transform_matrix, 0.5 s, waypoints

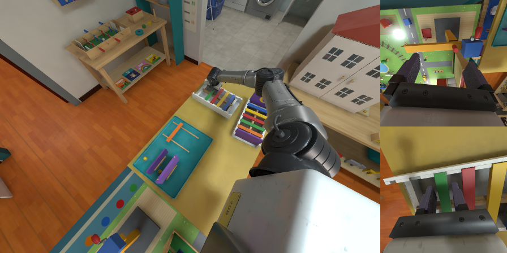R 403 -705 62, -2 -31 -95, -100 6 0, 35. L 349 383 329, 8 -5 -100, -28 -96 2, 94. Base. Head -57 64. Camera 194 -51 795, 24 -36 -90, -84 -55 0
right matrix: -0.053 -0.998 -0.020 0.403 -0.949 0.057 -0.311 -0.705 0.312 0.002 -0.950 0.062; gripper: 0.035
left matrix: 0.956 -0.281 0.084 0.349 -0.278 -0.959 -0.048 0.383 0.095 0.023 -0.995 0.329; gripper: 0.094
base: 0.000 0.000 0.000
head: -0.993 1.125

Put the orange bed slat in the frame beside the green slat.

right matrix: -0.053 -0.998 -0.019 0.411 -0.949 0.057 -0.312 -0.654 0.312 0.002 -0.950 0.099
left matrix: 0.956 -0.281 0.084 0.349 -0.278 -0.959 -0.049 0.383 0.095 0.023 -0.995 0.329
head: -0.991 1.125
